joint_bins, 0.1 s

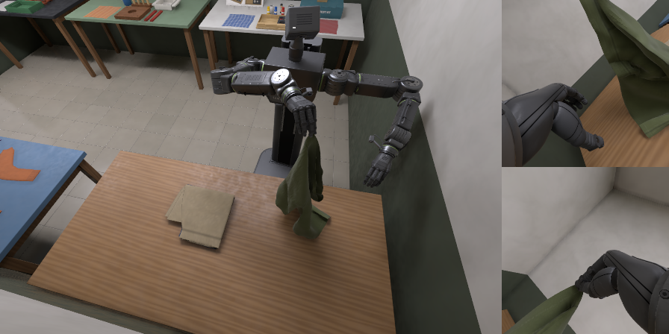R joints 111 10 -78 82 -141 45 -116, 600 154 563, 64 45 -62, 50 36 79, 0, tips 12 37 104, 20 37 104, 4 44 107, -11 38 102, -23 40 92. L joints 89 101 -92 114 99 -22 -11, 490 415 253, 45 -15 -88, -84 27 -47, 61, tips 13 -2 105, 18 -76 105, 4 -76 105, -11 -76 102, -23 -76 91. Torso joints 722. Base. Camera 1081 147 1045, -53 -21 -82, -31 95 -4

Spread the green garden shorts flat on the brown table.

127 128 128 128 127 128 128 0 128 128 128 128 128 128 128 128 128 128 128 128 128 128 128 127 128 128 128 127 129 129 190 128 128 128 128 128 128 128 128 128 128 128 128 128 128 128 135 128 128 128
